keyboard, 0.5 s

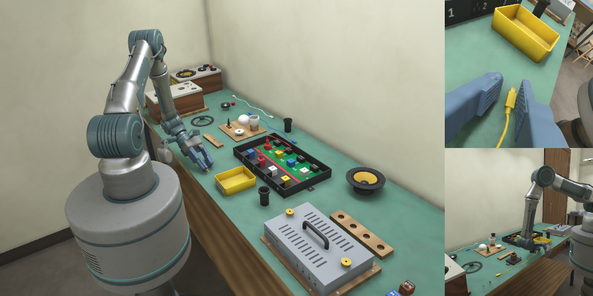R -145 762 1132, 55 52 -65, -67 -19 -72, 23. Base. Camera 784, -5 51 86, 100 10 0

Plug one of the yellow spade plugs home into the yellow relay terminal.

> d1 f5 s1 x2
